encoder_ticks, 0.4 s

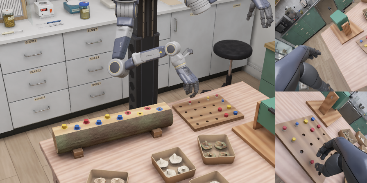R joints 36 32 -73 106 14 -82 31, 474 -64 942, 0 0 -100, 97 25 0, 15, tips 15 32 124, 24 62 125, 6 61 125, -10 40 66, -21 39 60. L joints -29 104 62 104 -74 -104 -71, 458 320 1237, 0 0 -100, -100 0 0, 96, tips 15 12 123, 21 -106 124, 4 -106 125, -13 -107 122, -28 -104 102. Torso joints 654. Base. Camera 1801 -1053 1915, -76 40 -51, 47 88 -1
2454,2415,1223,3257,2206,1120,2402,15,15,32,124,24,62,125,6,61,125,-10,40,66,-21,39,60,1722,3232,2754,3236,1206,866,1236,96,15,12,123,21,-106,124,4,-106,125,-13,-107,122,-28,-104,102,654,0,0,2048

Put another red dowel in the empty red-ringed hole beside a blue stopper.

2467,2391,1205,3241,2184,1149,2394,15,15,31,124,24,61,126,6,62,125,-10,40,66,-21,39,60,1722,3231,2755,3236,1206,866,1236,96,15,12,123,21,-106,124,4,-106,125,-13,-107,122,-28,-104,102,654,0,0,2048
